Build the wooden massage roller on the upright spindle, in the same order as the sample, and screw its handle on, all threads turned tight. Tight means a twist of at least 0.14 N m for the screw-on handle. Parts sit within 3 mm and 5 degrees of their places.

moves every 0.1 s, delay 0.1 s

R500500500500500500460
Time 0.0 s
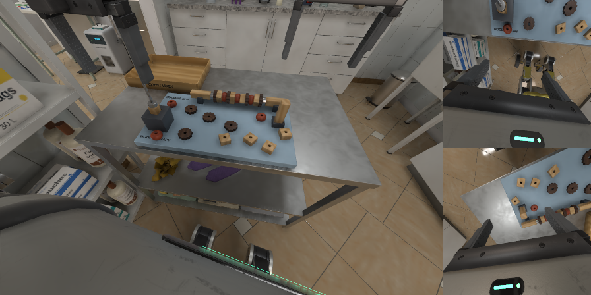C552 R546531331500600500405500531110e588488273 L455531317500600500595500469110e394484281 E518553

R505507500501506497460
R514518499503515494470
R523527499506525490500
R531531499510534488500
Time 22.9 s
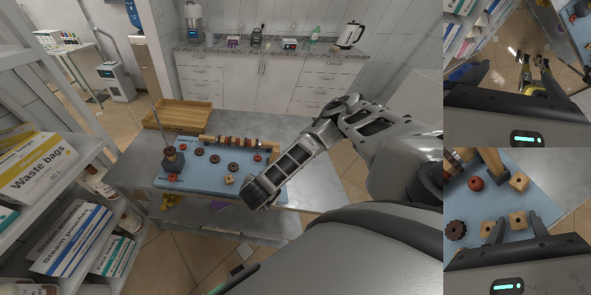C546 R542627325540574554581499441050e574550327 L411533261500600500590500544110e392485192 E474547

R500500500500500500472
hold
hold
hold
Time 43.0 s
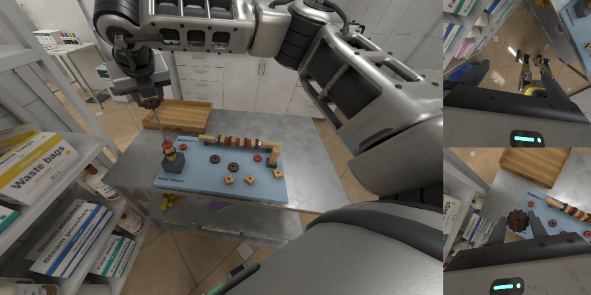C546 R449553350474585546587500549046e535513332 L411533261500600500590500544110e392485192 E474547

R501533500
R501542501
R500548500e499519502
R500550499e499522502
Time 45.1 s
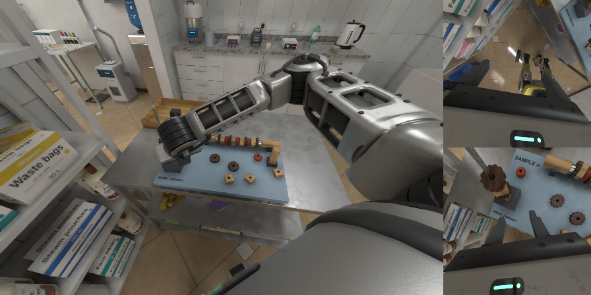C546 R471597332477584548591500542050e549534335 L411532262500600500590500544110e392484192 E474547

R549529498500506500500e537512496
R549530498500506500500
R549528498500506500500
R547528497500506499500
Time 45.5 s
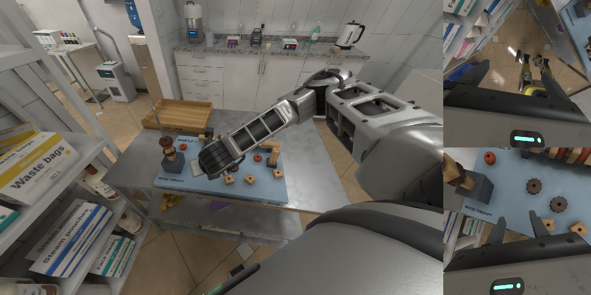C546 R491610331482585550594500534050e565540332 L411533261500600500590500544110e392485192 E474547

R540523498500505499500
R530518499500504500500e522503492
R517510499e512499496
R506503500500501500500e503499499
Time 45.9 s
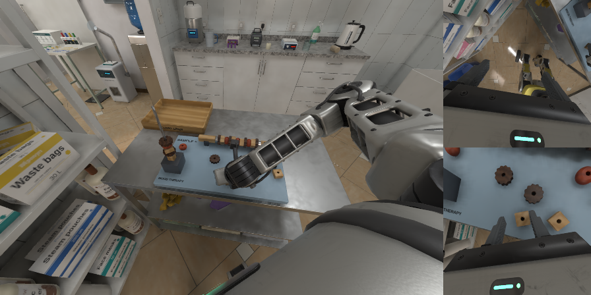C546 R506619331485585551596500527050e575543329 L411533261500600500590500544110e392485192 E474547

Re500500500
hold
R499501500
R498507502
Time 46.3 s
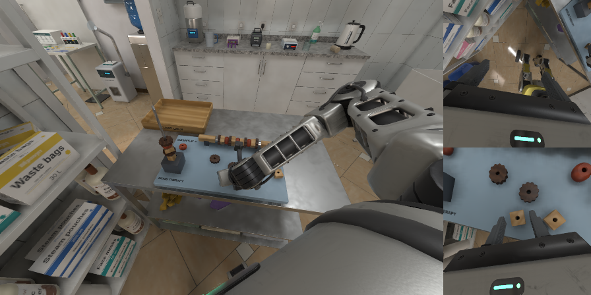C546 R507619331486585551596500527050e576543328 L411533261500600500590500544110e392485192 E474547

R498512504500501499500
R498516504
R498516503
R500511502
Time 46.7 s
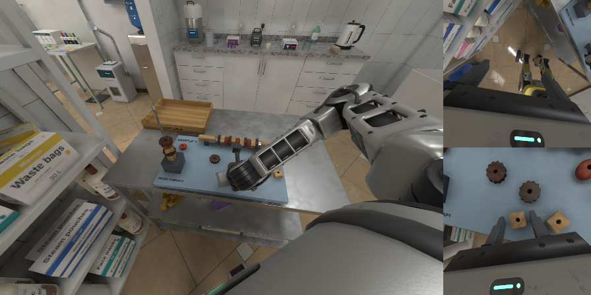C546 R506625332487585551597499526050e573546329 L411533261500600500590500544110e392485192 E474547

R501505501
R500502501
hold
hold
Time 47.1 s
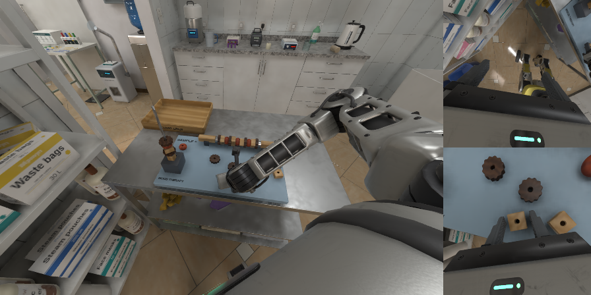C546 R507627333487585551597499526050e573547328 L411533261500600500590500544110e392485192 E474547

R500499500500500501472
hold
R500500500500500500500
hold
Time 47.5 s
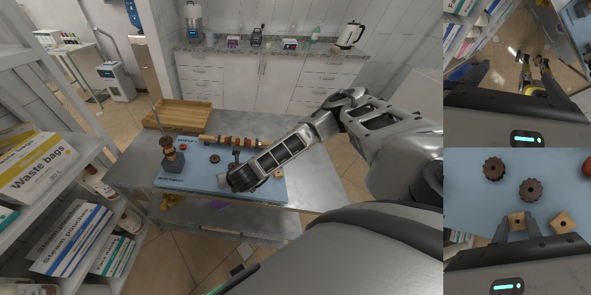C546 R507627333486585551597500526033e573547328 L411533261500600500590500544110e392485192 E474547

R500498500
R499488500
R497475501
R490463501500499500500e498479505
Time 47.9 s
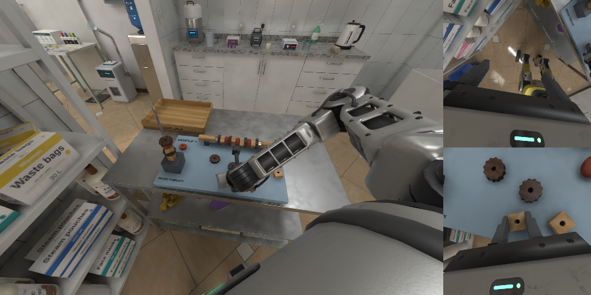C546 R506623333486585551597500526033e574544329 L411533261500600500590500544110e392485192 E474547

R481456503500497500500
R474453504500496500500
R472454504500496500500
R471454504500496500500
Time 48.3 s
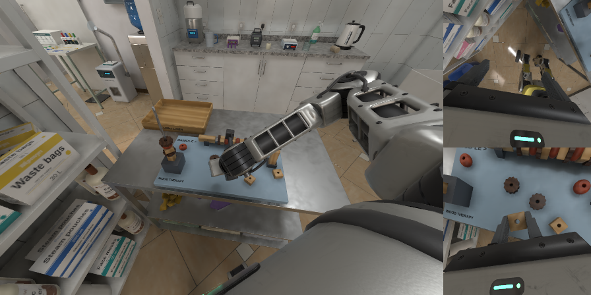C546 R499608334485585551596500529033e571537331 L411533262500600500590500544110e392485192 E474547

R471455504500496500500e479475507
R470455504500496500500e478473505 Le501499500
R470454505500496500500e479474503
R471454505500496500500e479477501
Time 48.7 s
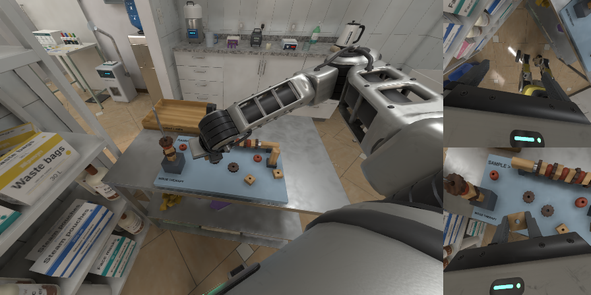C546 R485586335481585550593500536033e561524334 L411533261500600500590500544110e392485192 E474547

R471454504500496500500e480476500
R471455504500496500500e480477499
R470455505500496500500e480478498
R469457506500496500500e478480497
